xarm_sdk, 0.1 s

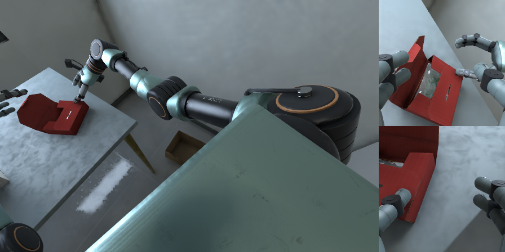R 752 -11 833, 35 68 -64, 88 -47 -1, 75, tips 0 -46 146, 12 46 147, -12 46 147. L 717 146 938, 56 -62 -55, -38 -78 49, 75, tips 0 47 145, 12 -46 147, -12 -46 146. Base. Camera 102 -45 1336, 37 -34 -87, -68 -74 0
right.set_servo_cartesian([751.9, -11.2, 832.7, -179.1, -50.1, 61.6])
right.set_gripper_position(505)
right.move_thumb(0.0, -46.2, 145.7)
right.move_index(11.5, 45.8, 146.8)
right.move_middle(-11.5, 46.0, 147.0)
left.set_servo_cartesian([716.9, 145.9, 938.5, 138.4, -42.3, 4.8])
left.set_gripper_position(509)
left.move_thumb(0.0, 46.9, 145.4)
left.move_index(11.5, -45.7, 146.9)
left.move_middle(-11.5, -45.6, 146.5)
base.move(0.0, 0.0, 0.0)

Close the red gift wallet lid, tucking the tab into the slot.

right.set_servo_cartesian([752.7, -11.0, 829.3, -179.9, -49.8, 62.2])
right.set_gripper_position(496)
right.move_thumb(0.0, -45.6, 145.8)
right.move_index(11.5, 44.8, 146.4)
right.move_middle(-11.5, 46.1, 147.0)
left.set_servo_cartesian([728.2, 172.4, 912.9, 140.2, -42.3, 2.0])
left.set_gripper_position(508)
left.move_index(11.5, -45.6, 147.0)
left.move_middle(-11.5, -44.9, 146.0)
base.move(0.0, 0.3, 0.0)
